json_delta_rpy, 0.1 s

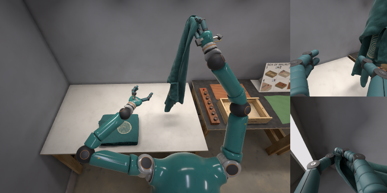R 576 -33 895, 86 27 42, 45 -3 -89, 0, tips 0 -7 145, 12 -1 145, -12 5 147. L 541 228 432, 86 -50 -8, -51 -86 0, 100, tips 0 59 146, 12 -58 147, -12 -58 147. Base. Camera -168 229 1201, 65 -1 -76, -2 -100 -1

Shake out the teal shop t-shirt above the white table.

{}
